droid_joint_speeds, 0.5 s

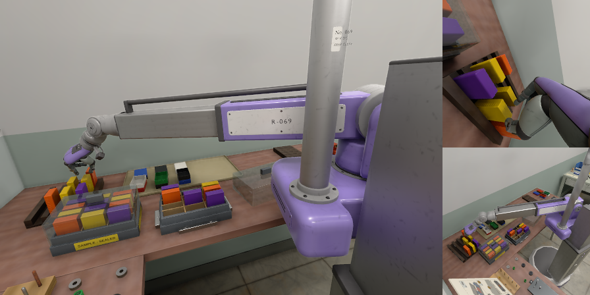R joints -73 87 306 5 -41 -51, 316 889 121, 47 18 -86, -37 93 0, 14, tips 15 24 122, 15 71 123, 6 36 86, -9 32 78, -18 32 70. Torso joints 697. Base. Camera -406 340 441, 95 2 -33, 0 -100 -5

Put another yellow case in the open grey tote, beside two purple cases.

[0.00, 0.00, 0.001, 0.00, 0.00, 0.01, 0.85, 0.000, 0.000, 0.000, 0.000, 0.000, 0.000, 0.000, 0.000, 0.000, 0.000, 0.000, 0.000, 0.000, 0.000, 0.000, 0.000, 0.000, 0.000, 0.000]
